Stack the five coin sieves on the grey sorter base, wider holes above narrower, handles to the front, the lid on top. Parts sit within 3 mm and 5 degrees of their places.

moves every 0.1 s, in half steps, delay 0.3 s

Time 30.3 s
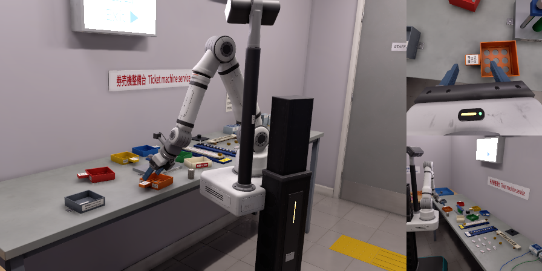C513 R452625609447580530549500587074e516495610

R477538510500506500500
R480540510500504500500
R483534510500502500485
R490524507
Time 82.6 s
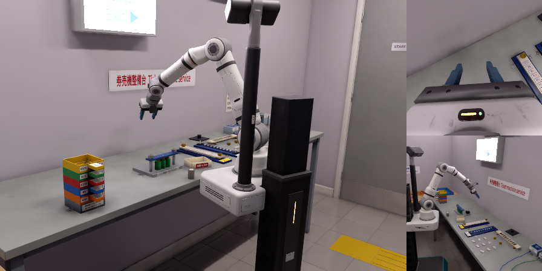C513 R433588734474578557590499544056e516496658

R553526610502510501500
R554528608502508501500
R557530608502508501500
R560532607502510501500
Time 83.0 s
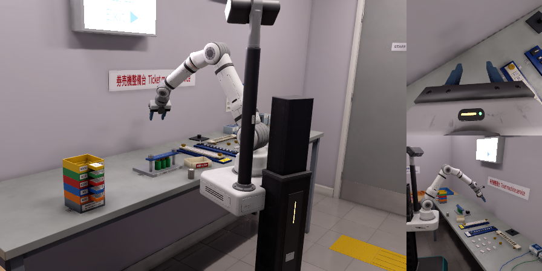C513 R442593755477578558593499538056e515501670

R561532606502510501500
R563532602503508500500
R566534602503508500500
R567536600502508501500
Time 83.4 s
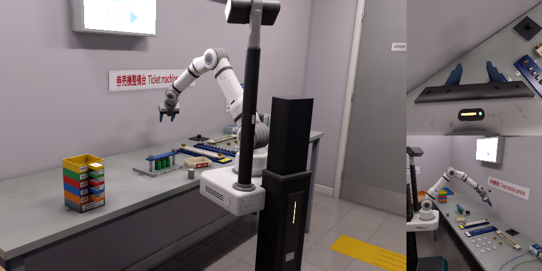C513 R454600780480578560595500531056e516508683

R569538599502510501500
R571538596503510500500
R573538592503508500500
R574538591503508500500
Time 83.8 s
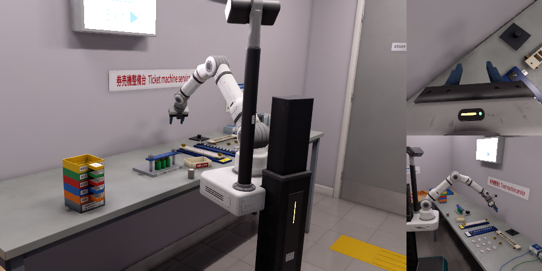C513 R468608802484577562597500525056e519518697

R577540590504508501500
R577542588504508501500
R574540581504508501500
R569536572504508501500
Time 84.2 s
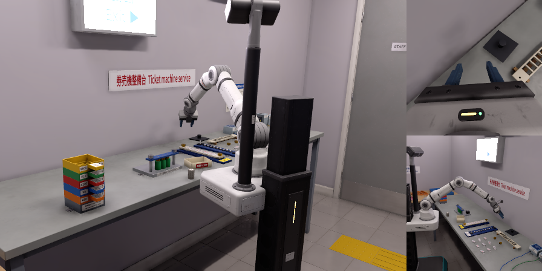C513 R483616822488576564598500519056e524530709

R555528554
R538518536503504500500
R520508517
hold
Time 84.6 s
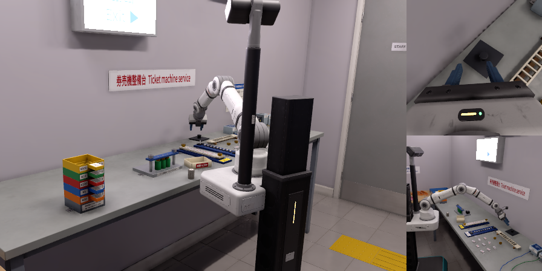C513 R495623836490575566599500515056e529543719

hold
hold
hold
R498506503
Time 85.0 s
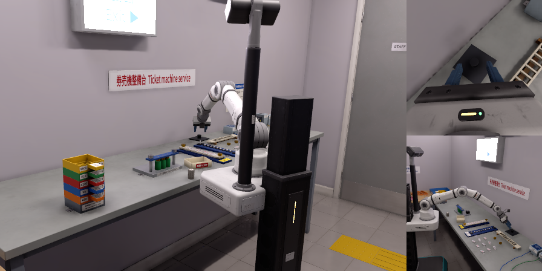C513 R499625840491574567599499513056e530545720

R498516509
R496530515
R497536520
R497536520
R497530518502502501481
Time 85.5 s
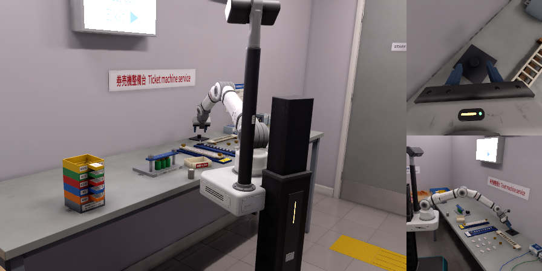C513 R498628842491574566599499513056e530549721

R499522512
R500514507
R500508503
hold
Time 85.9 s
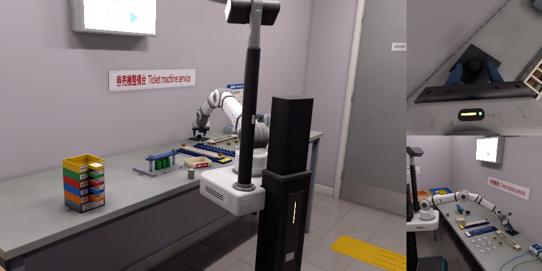C513 R498635845492574567599500513055e529558724

R500498500
R500498500500500500477
hold
hold
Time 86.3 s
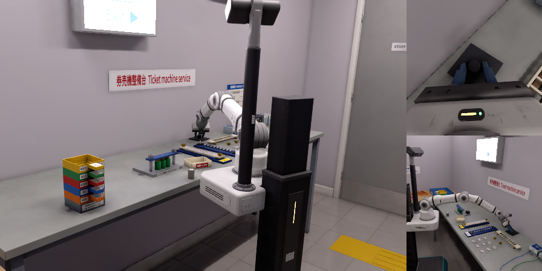C513 R498636846492574567599500513037e529559724

hold
hold
hold
R500480500
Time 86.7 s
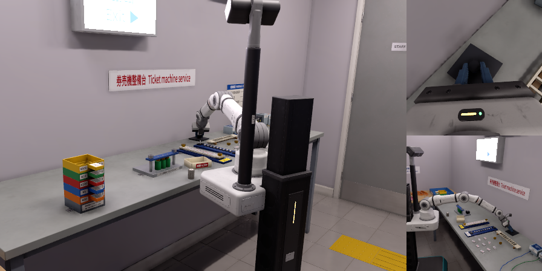C513 R498636846492574567599500513026e529559724

R498458499
R493428490500498500500
R485412476
R467404458500496500500
R450412437500494500500
R436426422500490500500
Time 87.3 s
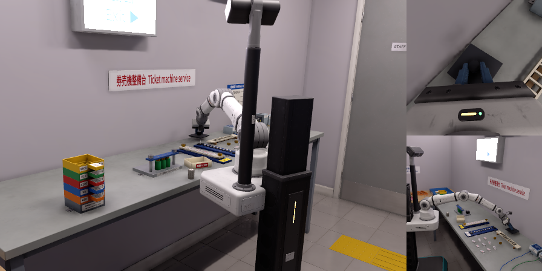C513 R497626845491574567599500513026e529549721

R432438414498488499500
R427450410498488499500
R425456406497486500500
R425462404497486500500
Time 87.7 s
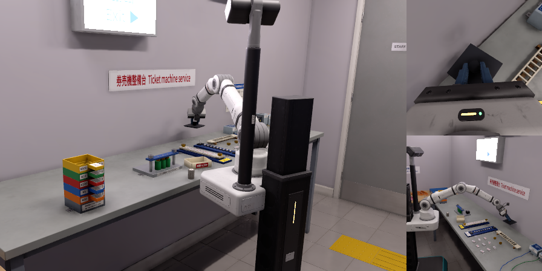C513 R484607828487574566598500520026e525530710

R426464402500486500500
R427470400500484500500
R428472399497482500500
R429474397497482500500
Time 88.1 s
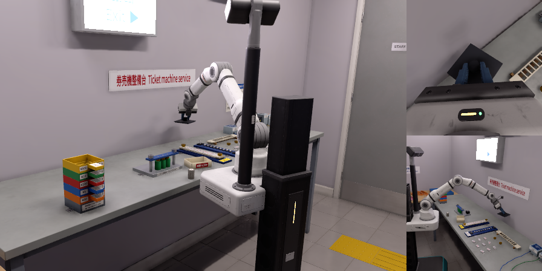C513 R469599808481574564596500529026e521517697

R432476394500482500500
R431478391500482500500
R433478392499482502500
R436480392497482500500
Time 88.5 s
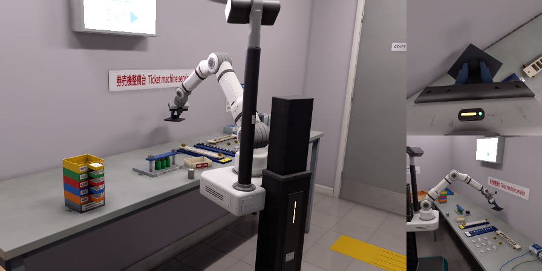C513 R457594788474575561592500540026e519507684

R437482390498482499500
R438484389500480500500
R439484387500480500500
R443486385500480500500
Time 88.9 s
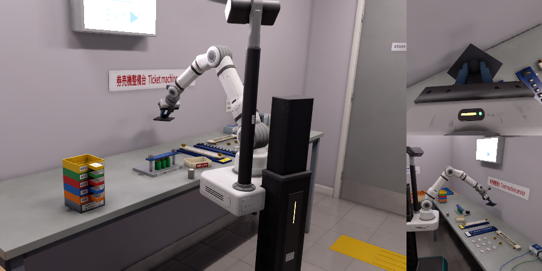C513 R442590762465575557585500553026e519500672

R445486384499480502500
R445486384499480502500
R447488383498480499500
R450490383498480499500
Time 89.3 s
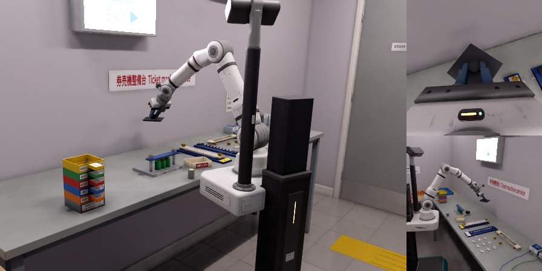C513 R432587741458575552578499563026e519496661

R451490381499478502500
R455490379499478502500
R457490378500480500500
R457492378500480500500
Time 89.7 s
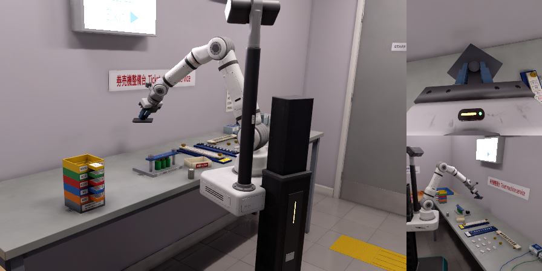C513 R422584717451575545568500574026e520493651

R459494377500478500500
R462494377498478499500
R465494376498480499500
R466496375499480502500
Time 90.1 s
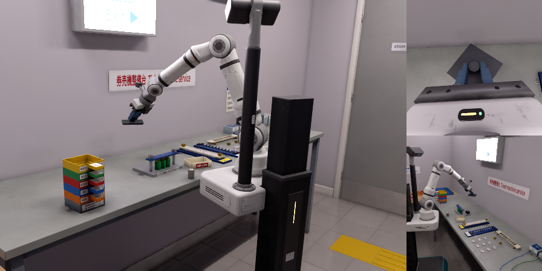C513 R413583691445574538556500583026e521491643

R468498376499478502500
R471498376500478500500
R473498375500480500500
R475500374499480502500
